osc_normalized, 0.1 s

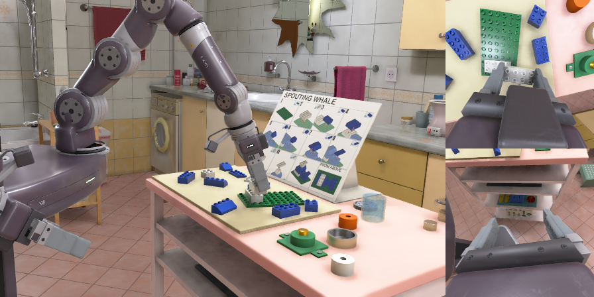R 274 -212 93, 42 70 -58, 87 -49 4, 94. L 504 267 80, 33 14 -93, 40 -92 0, 62. Base. Camera 692 -799 391, -25 94 -21, 96 26 2

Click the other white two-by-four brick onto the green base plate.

[0.000, 0.000, 0.000, 0.000, 0.000, 0.000, -1.00, 0.020, 0.102, -0.012, -0.002, 0.000, 0.016, -0.11, 0.000, 0.000, 0.000]
